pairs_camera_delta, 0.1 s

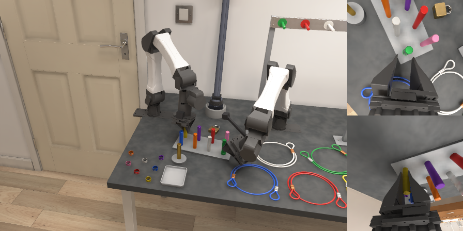R 56 63 1354, -8 92 37, 89 23 -39, 16. L 212 122 1220, -32 50 81, 81 -30 51, 36. Camera 797, 0 -86 -52

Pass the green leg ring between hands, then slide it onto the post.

R: position x=-1 y=+0 z=+0 rotation rx=+0.1 ry=-0.3 rz=-1.2 grip=-10 | L: position x=+7 y=-16 z=-31 rotation rx=-3.0 ry=-0.9 rz=+1.3
